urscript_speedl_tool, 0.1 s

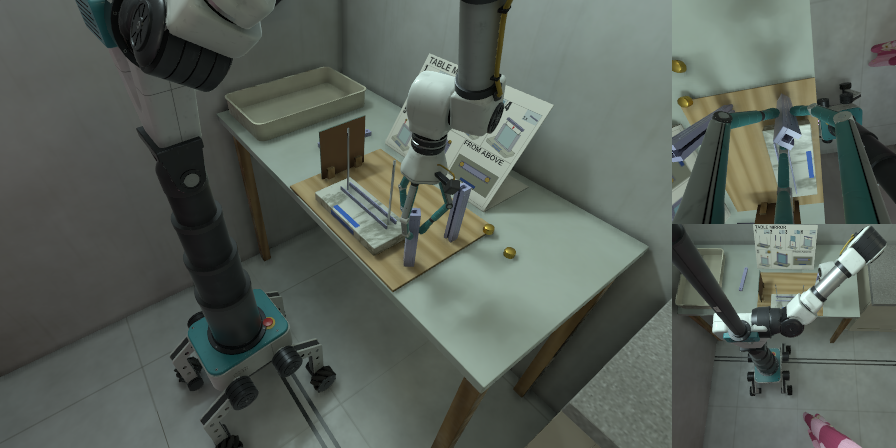R 155 570 583, 0 100 0, -100 0 9, 21, tips 0 -14 199, 16 8 199, -17 9 199. Base. Camera 1530, -1 69 73, 100 2 0

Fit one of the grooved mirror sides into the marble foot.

speedl(in_tool([-0.003, 0.006, -0.110, -0.01, 0.00, 0.04]), a=5)
rq_move(246)
set_thumb([0.000, 0.000, 0.000])
set_index([0.000, 0.000, 0.000])
set_middle([0.000, 0.000, 0.000])
set_base([0.000, 0.000, 0.00])
